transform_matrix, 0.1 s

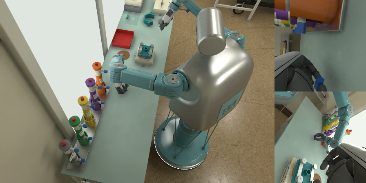R 529 -126 262, 22 6 -97, -26 96 0, 15, tips 17 26 106, 17 68 108, 6 44 74. L 396 294 19, -55 -27 -79, 44 -90 1, 3, tips 18 -33 106, 18 -59 107, 6 -43 69. Base. Camera -276 762 1254, 42 -36 -83, -61 -79 3
right matrix: -0.939 -0.263 0.221 0.529 -0.256 0.965 0.063 -0.126 -0.229 0.003 -0.973 0.262; gripper: 0.015; thumb: 0.017 0.026 0.106; index: 0.017 0.068 0.108; middle: 0.006 0.044 0.074
left matrix: 0.714 0.436 -0.547 0.396 0.341 -0.900 -0.272 0.294 -0.611 0.008 -0.791 0.019; gripper: 0.003; thumb: 0.018 -0.033 0.106; index: 0.018 -0.059 0.107; middle: 0.006 -0.043 0.069
base: 0.000 0.000 0.000

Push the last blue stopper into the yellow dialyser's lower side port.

right matrix: -0.939 -0.263 0.221 0.529 -0.256 0.965 0.062 -0.126 -0.229 0.002 -0.973 0.262; thumb: 0.017 0.026 0.107; index: 0.018 0.068 0.108
left matrix: 0.792 0.139 -0.594 0.380 0.087 -0.990 -0.115 0.329 -0.604 0.039 -0.796 0.032; gripper: 0.000; thumb: 0.019 -0.041 0.102; index: 0.020 -0.051 0.104; middle: 0.006 -0.043 0.066
